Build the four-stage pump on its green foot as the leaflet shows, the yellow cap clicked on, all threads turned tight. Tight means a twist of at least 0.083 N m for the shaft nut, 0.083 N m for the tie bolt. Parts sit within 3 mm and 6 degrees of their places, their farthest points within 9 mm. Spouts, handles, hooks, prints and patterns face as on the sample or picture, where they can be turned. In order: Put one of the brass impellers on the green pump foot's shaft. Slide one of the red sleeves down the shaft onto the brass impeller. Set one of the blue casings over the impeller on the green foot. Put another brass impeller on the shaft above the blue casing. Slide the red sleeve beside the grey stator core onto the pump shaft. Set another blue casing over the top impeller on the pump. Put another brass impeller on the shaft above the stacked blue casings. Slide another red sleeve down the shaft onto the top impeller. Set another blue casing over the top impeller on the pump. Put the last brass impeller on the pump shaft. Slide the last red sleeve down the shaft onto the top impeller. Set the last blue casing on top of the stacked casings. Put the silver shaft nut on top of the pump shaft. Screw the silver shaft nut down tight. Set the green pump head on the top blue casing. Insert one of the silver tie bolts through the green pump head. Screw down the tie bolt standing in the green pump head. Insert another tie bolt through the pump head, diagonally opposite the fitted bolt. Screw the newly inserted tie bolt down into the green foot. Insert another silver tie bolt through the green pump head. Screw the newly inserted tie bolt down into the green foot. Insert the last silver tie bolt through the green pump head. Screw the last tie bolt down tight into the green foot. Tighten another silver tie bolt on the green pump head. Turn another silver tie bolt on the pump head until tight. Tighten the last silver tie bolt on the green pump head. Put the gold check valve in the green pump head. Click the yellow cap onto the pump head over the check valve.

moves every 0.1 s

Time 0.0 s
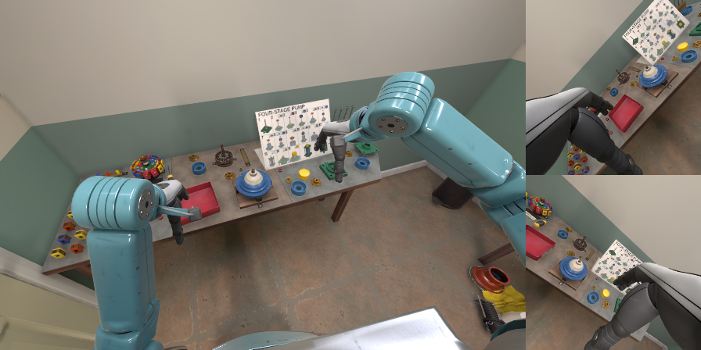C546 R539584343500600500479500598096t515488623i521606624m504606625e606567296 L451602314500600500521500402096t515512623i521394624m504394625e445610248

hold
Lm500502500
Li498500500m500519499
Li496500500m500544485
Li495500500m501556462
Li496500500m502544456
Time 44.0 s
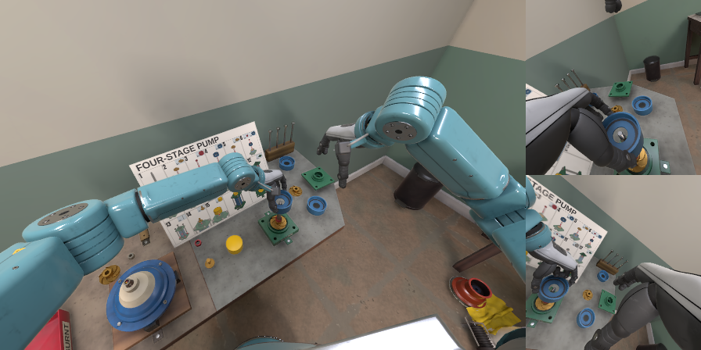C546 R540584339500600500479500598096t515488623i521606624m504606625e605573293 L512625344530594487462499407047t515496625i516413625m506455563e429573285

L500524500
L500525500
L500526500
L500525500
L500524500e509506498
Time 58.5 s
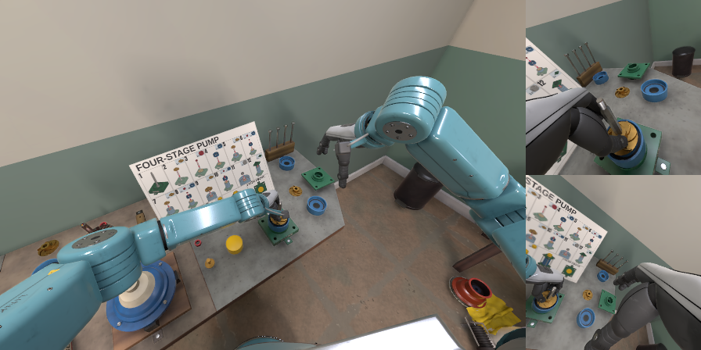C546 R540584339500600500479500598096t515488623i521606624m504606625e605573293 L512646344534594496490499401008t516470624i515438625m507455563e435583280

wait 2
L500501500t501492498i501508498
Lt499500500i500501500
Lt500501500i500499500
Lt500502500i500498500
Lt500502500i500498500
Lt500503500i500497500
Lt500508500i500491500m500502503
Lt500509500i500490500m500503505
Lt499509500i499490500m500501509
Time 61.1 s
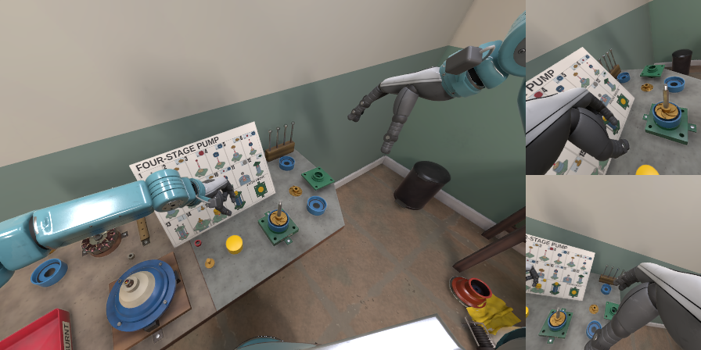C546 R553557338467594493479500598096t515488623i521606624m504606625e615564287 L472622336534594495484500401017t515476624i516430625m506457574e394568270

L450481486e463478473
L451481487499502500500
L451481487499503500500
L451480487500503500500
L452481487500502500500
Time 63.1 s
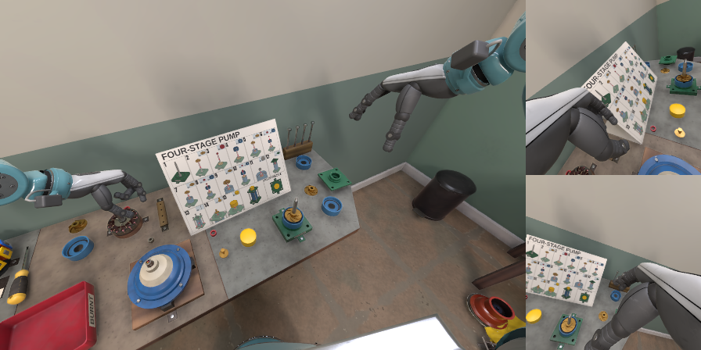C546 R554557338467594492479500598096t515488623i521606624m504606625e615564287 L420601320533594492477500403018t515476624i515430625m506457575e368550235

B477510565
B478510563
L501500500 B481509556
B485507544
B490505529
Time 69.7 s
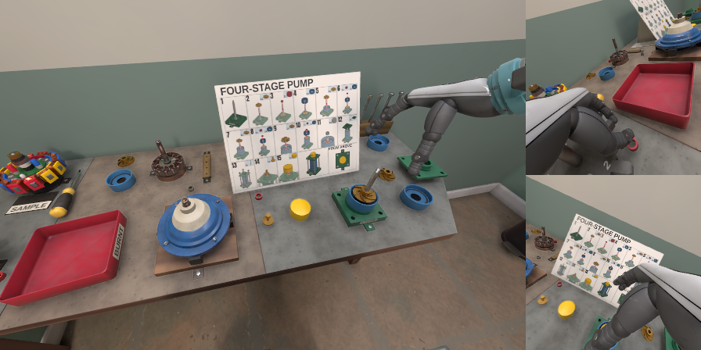C546 R557556322466594493479500598096t515488623i521606624m504606625e627552268 L348606287534593489469500405011t531468622i517427625m506457574e366555218

L492509498t486495499i500513497
L500504500t486497500m500500497
L508498502i500511498m501500497
L513493504m501500497
L516491506501499500500t491502501i500501501m500500497
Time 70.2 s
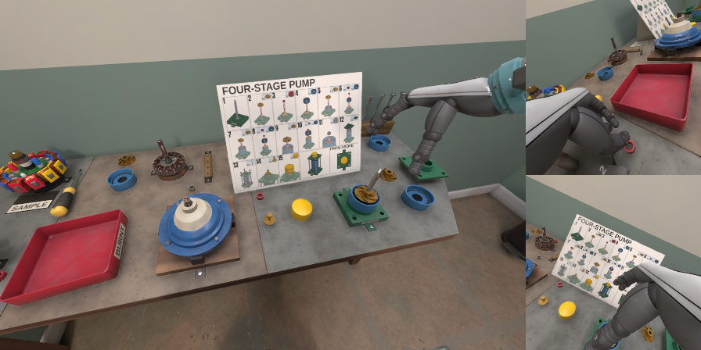C546 R557556322467594493479500598096t515488623i521606624m504606625e628552268 L352604287532594488469499405004t521466622i517438623m507457569e367552214

L514491505t493512502i498492502m500500505
L510494502t497512502
L505497501
hold
Lt500501500i500499500
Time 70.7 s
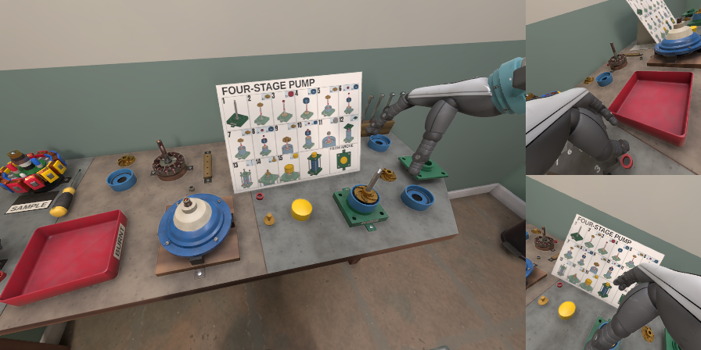C546 R557556322467594493479500598096t515488623i521606624m504606625e628552268 L356602288533594489470500405019t515477624i515430625m507457574e367550211

R500500500 L500500500
Ri499500500m500496500
Ri497500500m500476497
Ri496500500m501449480
Ri495500500m502444456
Rm502463456
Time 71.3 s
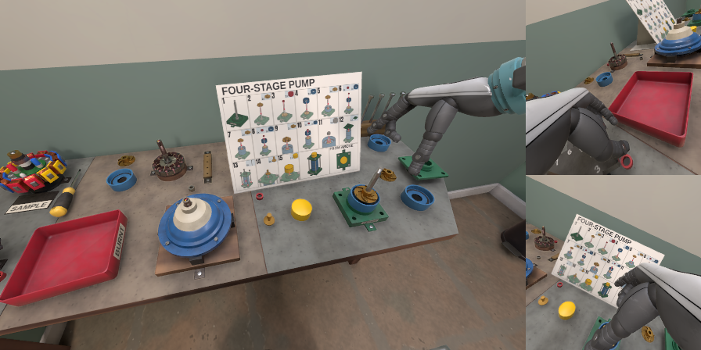C546 R557556322467594493479500598075t515488623i517605624m505550596e628552268 L356602288533594489470500405019t515477624i515430625m507457574e367550211

Rm501485471
hold
Rm500499494
hold
hold
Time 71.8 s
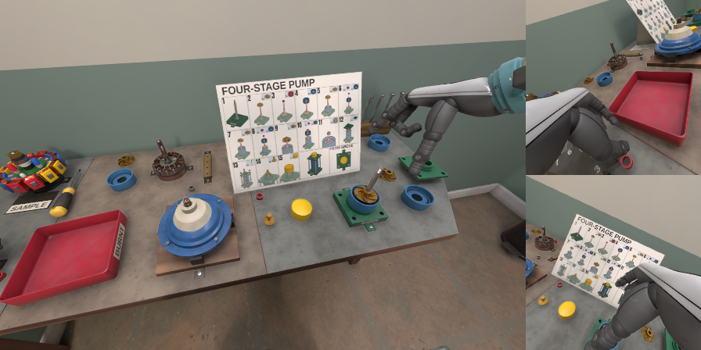C546 R557556322467594493479500598072t515488623i515605624m506544574e628552268 L356602288533594489470500405019t515477624i515430625m507457574e367550211

hold
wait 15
L508495500500498500500
L518489501500495500500
L529483500500492500500
L537479500500490500500
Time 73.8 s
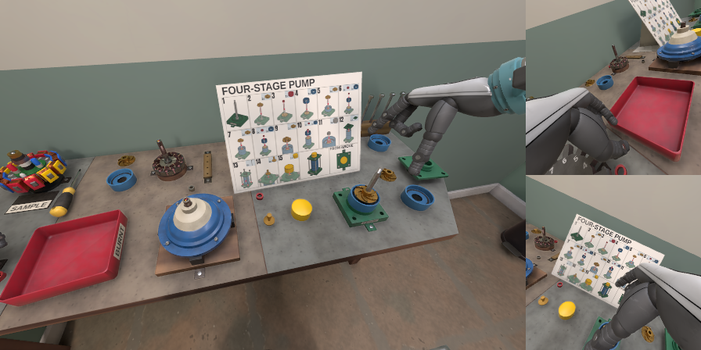C546 R557556322467594493479500598072t515488623i515605624m506544574e628552268 L363598289533594492476500403019t515477624i515430625m507457574e366542206

L543475501500488500500
L547473501500487500500
L548472501501486499500
L548471501501486499500
L547472501500487499500
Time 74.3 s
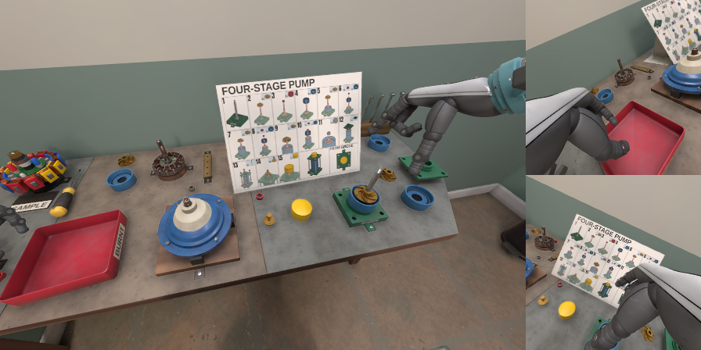C546 R557556322467594493479500598072t515488623i515605624m506544574e628552268 L387584290534594500500500400019t515477624i515430625m507457574e371520197

L545475501500488499500
L540477501500489499500
L534480501500491499500
L529484501501492499500
L523487501501494499500
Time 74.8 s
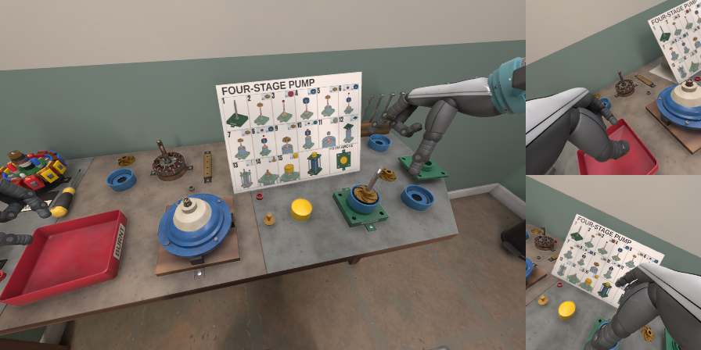C546 R557556322467594493479500598072t515488623i515605624m506544574e628552268 L406572291533594506518500402019t515477624i515430625m507457574e383495200

L514493501500496499500
L504498500
hold
L499500500
hold
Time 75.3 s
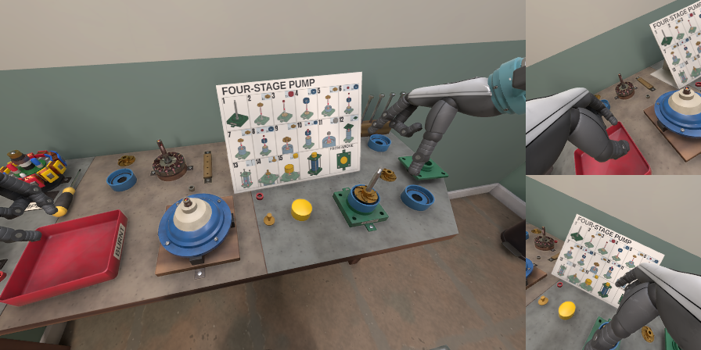C546 R557556322467594493479500598072t515488623i515605624m506544574e628552268 L410570291534594507521500402019t515477624i515430625m507457574e387489202

hold
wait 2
B500501501
B497505504
B492513510
B487522517
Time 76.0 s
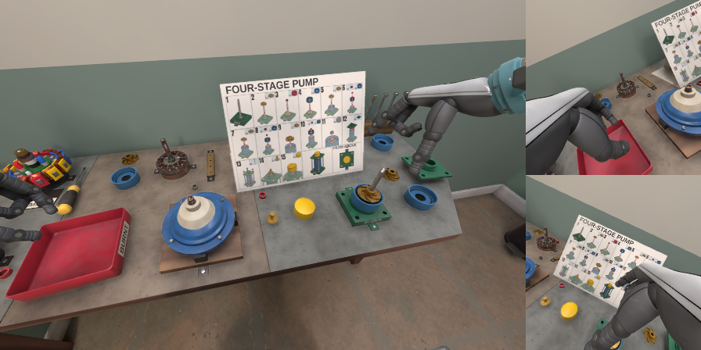C546 R557556322467594492479500598072t515488623i515605624m506544574e628552267 L410570291533594507521500402019t515477624i515430625m507457574e386489202

B483530523
B478537528
B474543533
B471548538
B468553541
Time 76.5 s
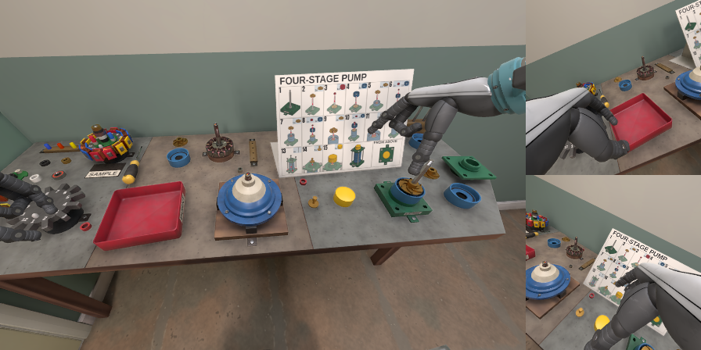C546 R557556322467594493479500598072t515488623i515605624m506544574e628552268 L410570291534594507521500402019t515477624i515430625m507457574e387489202

B466556543
B465557545
B465556545
B466555544
B467553542
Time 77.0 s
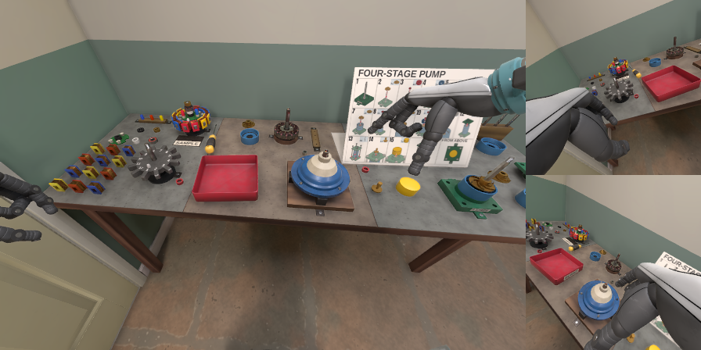C546 R557556322467594493479500598072t515488623i515605624m506544574e628552268 L410571291534594507521500402019t515477624i515430625m507457574e387489202

B469550540
B472546536
B476540531
B481533526
B485526520
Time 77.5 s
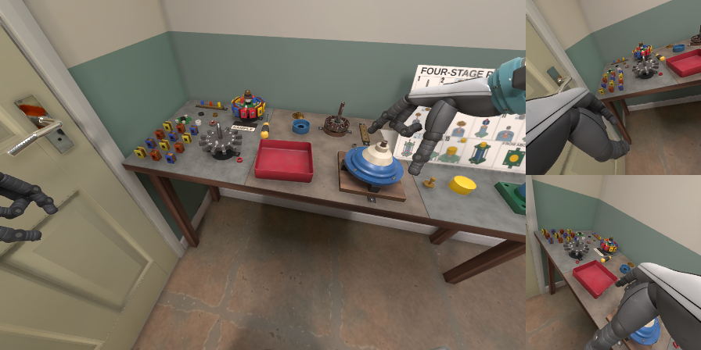C546 R557556322467594493479500598072t515488623i515605624m506544574e629552268 L410571291534594508521500402019t515477624i515430625m507457574e387489203

B490518514
B495509507
hold
hold
hold
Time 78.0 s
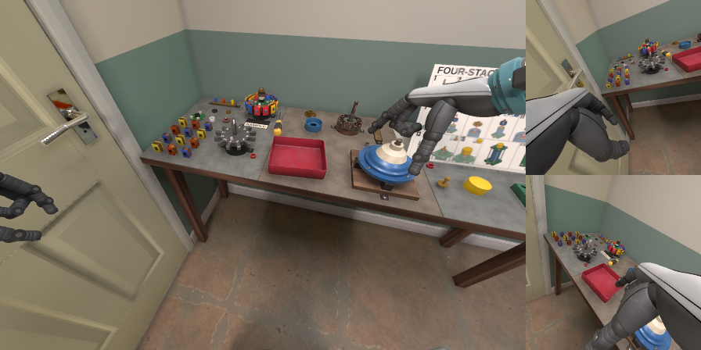C546 R557556322467594493479500598072t515488623i515605624m506544574e628552268 L410570291534594507521500402019t515477624i515430625m507457574e387489202

hold
hold
hold
hold
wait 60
R493503506500503500500t500501500i500495501
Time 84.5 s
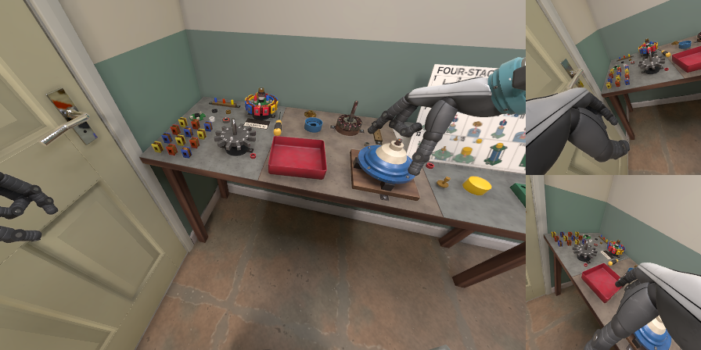C546 R557556322467594493479500598072t515488623i515605624m506544574e628552268 L410570291534594507521500402019t515477624i515430625m507457574e387489202

R486508514500506500500t500506502i500488502
R480512522500509501500t500511501i500483501
R474515527500511501500t500515501i500486500
R468518532501513501500t500512500i500488500
R464519534501514500500t500510500i500488500
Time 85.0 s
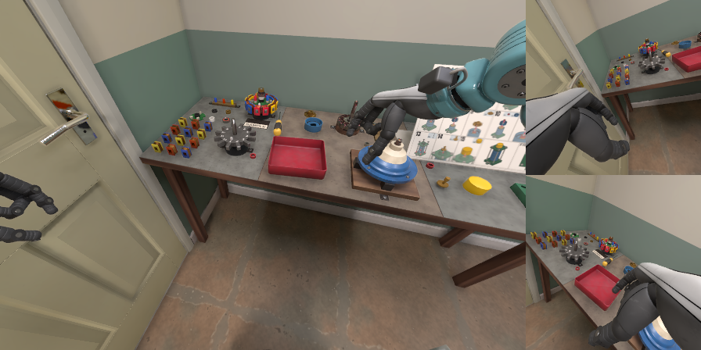C546 R545562334465594498496500600048t515502625i515586625m506544574e619557283 L410570291533594507521500402019t515477624i515430625m507457574e387489202

R462520536501515501500t500511500i500487500
R463521536501515501500t500512500i500488500
R464522536501515501500t500511500i500495500
R464522536501515501500t500510500i500496500
R464523536501515501500t500505500i499500500
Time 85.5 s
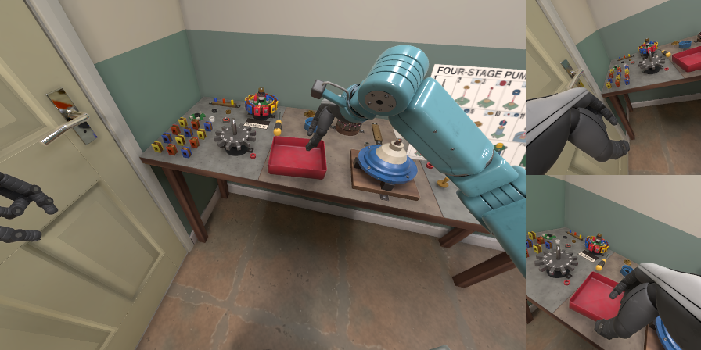C546 R528572351465593507519500598027t515516625i515573625m506544574e595567300 L410570291533594507521500402019t515477624i515430625m507457574e387489202

R465526535500516501500t501506499i501489498m500500499
R466528534500516501500t500501500i500498500m500499500
R467531533501516501500t500504499i500497499m500499500
R469533531501515501500t501516497i502487497m500500498
R471535530501515501500t499501500i499502500m500501500
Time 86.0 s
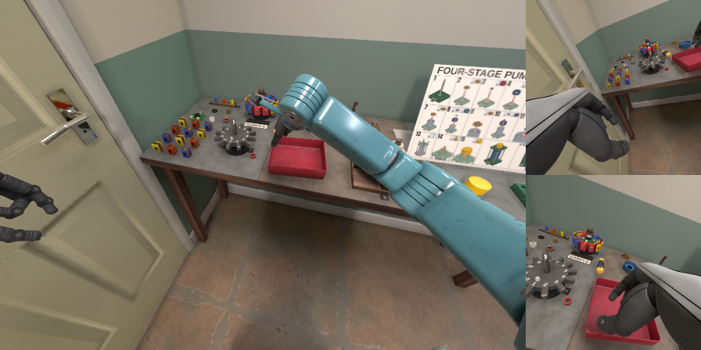C546 R508587371467593518548500588015t516525624i516566624m506543574e571571307 L410570291533594507521500402019t515477624i515430625m507457574e387489202

R474535527501514501500t500505500i500497500m500501500
R477534523501513501500t499493501i498509502m500500502
R481532519500511501500t500496501i499505501e466500500
R485529516500510501500e470498499
R489524512500508501500
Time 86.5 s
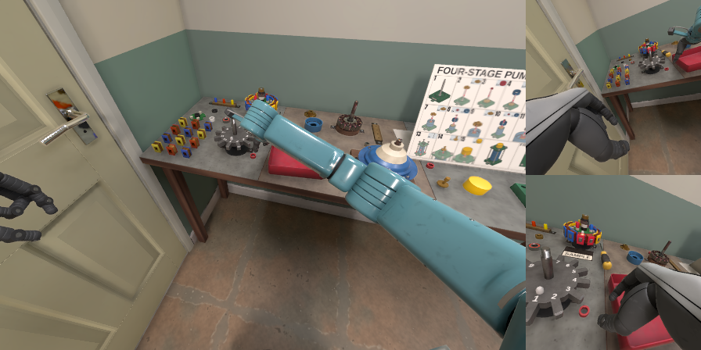C546 R496603383471592525566500575017t515524624i515569625m506543574e551572307 L410570291534594507521500402019t515477624i515430625m507457574e387489202

R491518509500506500500
R495510505
hold
R501501500
hold
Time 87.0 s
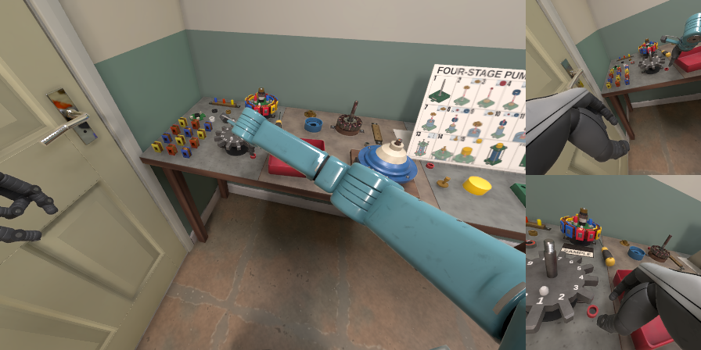C546 R493608385473592527570500572018t515523625i515570625m506543575e545571307 L410570291534594507521500402019t515477624i515430625m507457574e387489202

hold
hold
R498505503
R495511506500501501500
R494514507
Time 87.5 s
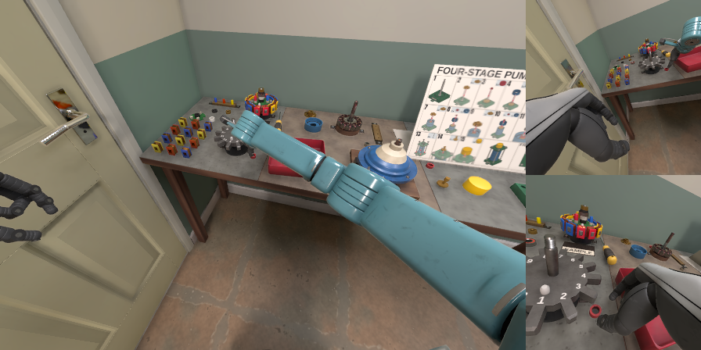C546 R492611387472592527570500571018t515523625i515570625m506543575e543571306 L410570291534594507521500402019t515477624i515430625m507457574e387489202

R493514507
R494513506
R495511505
R496509504
R497507503501500500500
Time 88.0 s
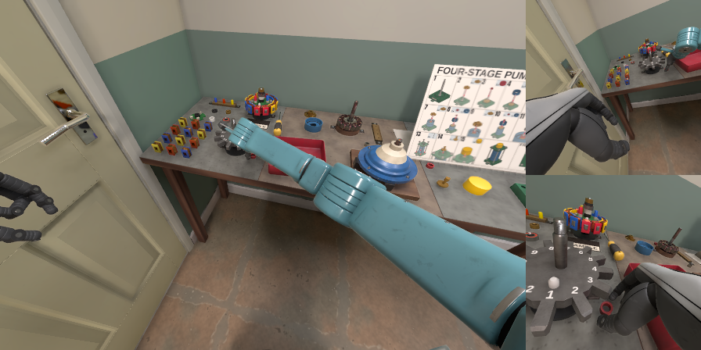C546 R490617389472592527570501571018t515523625i515570625m506543575e536570305 L410570291534594507521500402019t515477624i515430625m507457574e387489202

hold
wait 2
Rt500507500i500495500
hold
hold
Rt499506500i500495500
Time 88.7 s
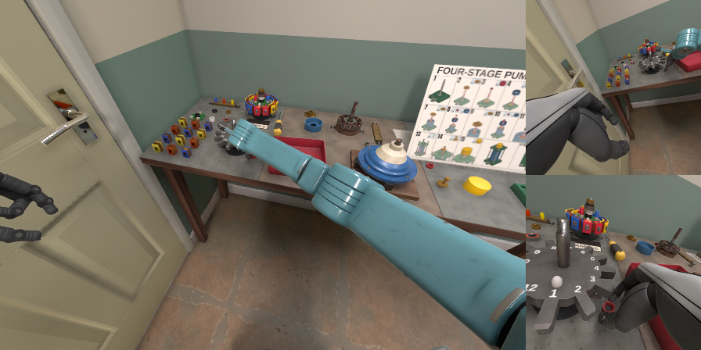C546 R489617390472592528570500571011t516528625i515566625m506543574e536570305 L410571291534594507521500402019t515477624i515430625m507457574e387489202

Rt499505499i500495500
Rt499506499i500495500
Rt499504499i500497499
Rt500509498i501493498m500500498
Rt500514496i502488496m500500497
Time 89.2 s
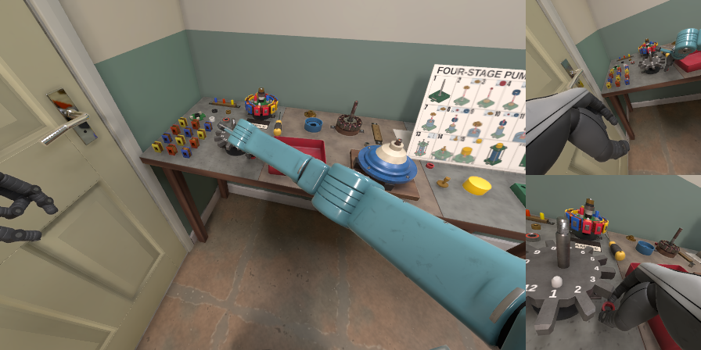C546 R489617390472592528570500571008t516530625i515563625m506543574e536570305 L410570291534594507521500402019t515477624i515430625m507457574e387489202

Rt501515495i502488496
Rt500515496i502487496m500500497
Rm500500497
Rm500500497
Rm500500497
hold
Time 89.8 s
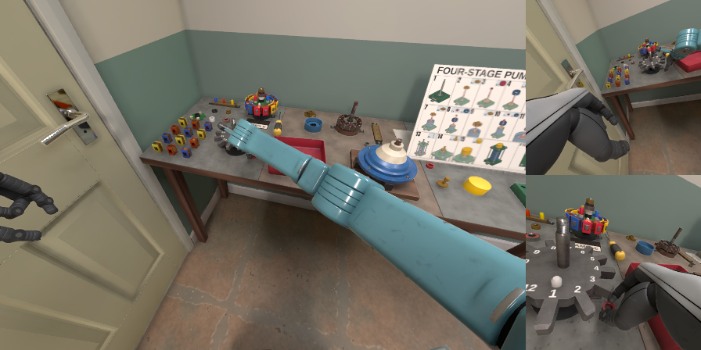C546 R489617390472592528570500571007t516531625i515562625m506544569e536570305 L410570291534594507521500402019t515477624i515430625m507457574e387489202

R502500500m500500497e503498502
R504494497e511500504
R507484493500499500500t500512496i502489496m500500497
R511474487500497500500t500508498i501493498m500500497
R515468482500494500500t501507498m500501498
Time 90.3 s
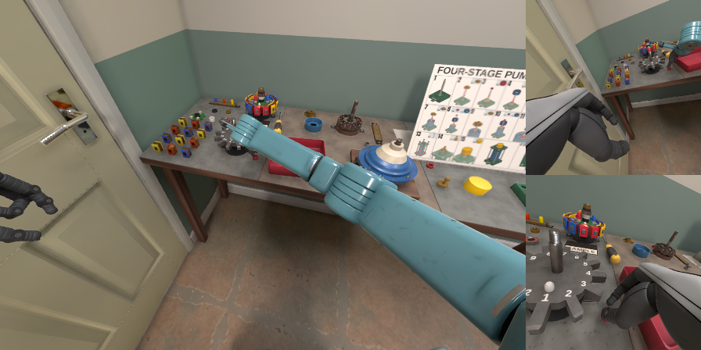C546 R492611387471592528569500572000t516539622i517555623m506544565e544571307 L410570291534594507521500402019t515477624i515430625m507457574e387489202

R517466477499489500500t500501500i500500501
R517468474499485500500t500495502i499505502m500500510
R511479482500489500500t499499502i499502502
R504493493500495500500i500500502
Rt500503501i500497501
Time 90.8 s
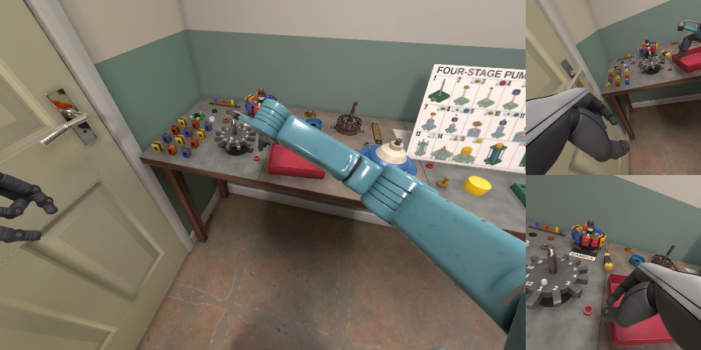C546 R498599377467592523556500583000t515537624i516558626m507544573e560573307 L410570291534594507521500402019t515477624i515430625m507457574e387489202

Rt500505500i501495500
Rt500505500i501493500
R500501501500499500500t500501500i500496500
R499505504500497499500t500494500i499503500
R499509506499495499500t500487500i499512500
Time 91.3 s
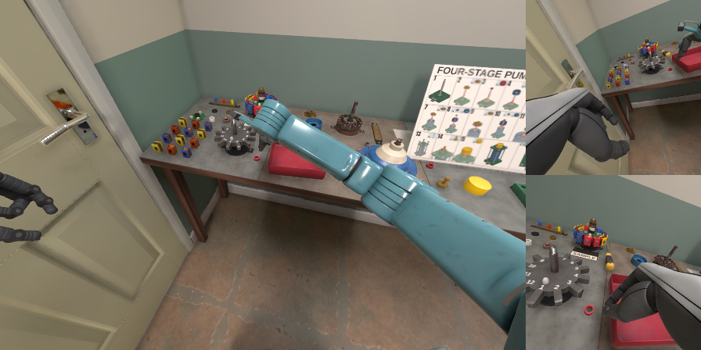C546 R498600378467592521554500584000t515540625i516554626m506544574e560573307 L410570291534594507521500402019t515477624i515430625m507457574e387489202

R498511507499494499500t500484499i498519500
R499511508499494499500i499514500
R498512508500493498500
R498511509500493498500
R498511508499494499500
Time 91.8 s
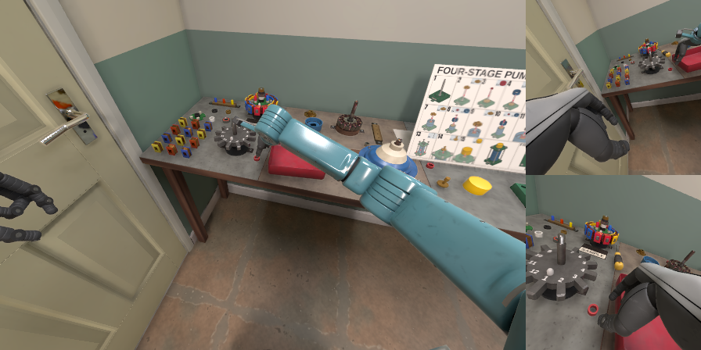C546 R497606382468593516544499590018t515524624i515570626m507544574e560573307 L410570291534594507521500402019t515477624i515430625m507457574e387489202

R498511508499494499500
R498512507500495499500
R497512506500496499500
R496512505500497499500
R495512504500498500500
